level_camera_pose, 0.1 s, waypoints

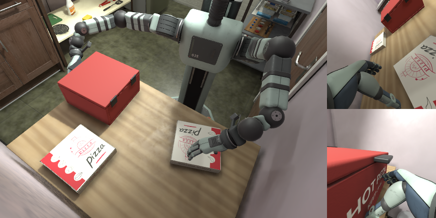R -354 743 714, 54 65 -54, -53 -24 -82, 81, tips 6 -12 102, 17 90 104, 4 90 105, -10 90 102. L 197 653 288, -1 100 -5, 100 1 6, 81, tips 13 11 103, 18 -89 104, 3 -90 105, -11 -90 103. Base. Camera 800, 7 81 59, 100 -8 0
R411686429554565446447476418081t500500500i500500500m500500500r500500500 L549663322499600495600501506081t500500500i500500500m500500500r500500500 B500500500

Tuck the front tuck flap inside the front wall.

R416686426553564445445476420081t507501501i501498500 L549664322498600495600502504081t501499500r500501500 B499500500
